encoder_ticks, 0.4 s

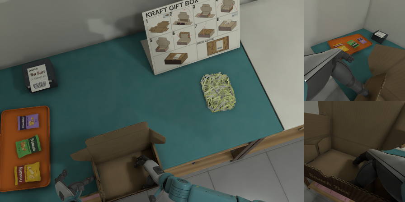R joints 19 31 -54 111 3 -49 76, 412 -40 20, 6 50 -86, 100 -1 6, 75, tips 15 5 124, 21 88 126, 5 102 126. L joints 3 13 -18 127 -10 -80 102, 465 179 115, 52 -52 -68, -49 -83 26, 96, tips 15 12 123, 21 -103 125, 4 -106 126. Torso joints 330. Base. Camera 185 -13 1338, 36 -12 -93, -30 -95 0
2259,2398,1434,3310,2081,1495,2909,75,15,5,124,21,88,126,5,102,126,2083,2192,1845,3495,1934,1138,3206,96,15,12,123,21,-103,125,4,-106,126,330,0,0,2048

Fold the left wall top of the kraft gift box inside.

2269,2394,1426,3283,2110,1496,2903,72,15,6,124,21,88,126,0,96,127,2072,2184,1721,3489,1763,1087,3367,96,15,13,123,21,-106,124,4,-106,126,330,0,0,2048
